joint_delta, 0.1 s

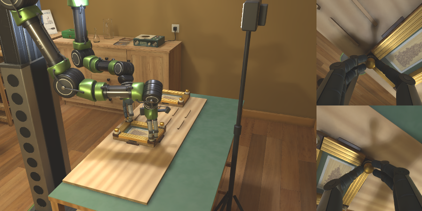R joints -6 18 75 34 -105 73, 548 -119 887, 4 -6 -100, 47 -88 7, 18, tips 0 -21 145, 12 14 146, -12 14 146. L joints -28 -10 108 17 -66 150, 387 28 886, -5 6 -100, 55 -83 -8, 18, tips 0 22 145, 12 -13 146, -12 -13 146. Torso joints 741. Camera 888 -1212 1572, -25 87 -43, 96 27 -1

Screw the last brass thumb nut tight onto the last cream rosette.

R496519471482444403482t500510497i500493497m500493498 L482489509431544631486t500490496i500507497m500508497
